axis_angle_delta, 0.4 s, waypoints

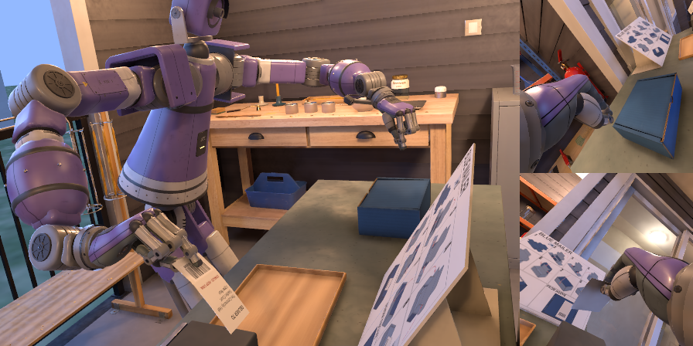R 418 -639 186, 86 0 -51, 51 0 86, 0, tips 15 44 123, 18 53 125, 6 45 63, -10 43 56. L 586 111 159, 25 -26 -93, -66 66 -36, 0, tips 14 -38 125, 18 -50 125, 6 -44 72, -10 -40 64. Base. Camera 763 -1093 468, -43 86 -28, 90 41 -11

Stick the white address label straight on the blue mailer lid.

right position: 2.3 9.7 -0.2; rotation: 0.24 -0.03 0.97 0.2; thumb: 0.9 1.4 -0.6; index: 0.2 -1.5 -0.7; middle: 0.0 0.0 0.0; ring: 0.0 0.0 0.0
left position: 0.0 0.0 0.0; thumb: 0.0 -0.4 -0.1; index: 0.0 -0.2 0.0; middle: 0.0 0.0 0.1; ring: 0.0 0.0 0.0
base: 0.0 0.0 0.0
